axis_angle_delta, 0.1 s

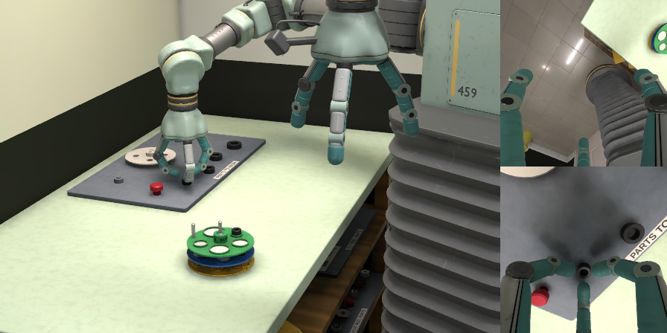R 259 -589 822, 0 0 -100, -49 87 0, 25, tips 0 -21 133, 18 10 132, -18 10 133. L 517 44 1122, 0 0 -100, 0 -100 0, 142, tips 0 82 147, 71 -41 147, -71 -41 147. Base. Camera 1269 656 1430, -65 -68 -34, -72 69 -1

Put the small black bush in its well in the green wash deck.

right position: 0.0 0.0 -1.1; gripper: 1.7; thumb: 0.0 0.6 0.0; index: -0.3 -0.2 0.0; middle: 0.4 -0.2 0.0
left position: 0.0 0.0 0.0
base: 0.0 0.0 0.0
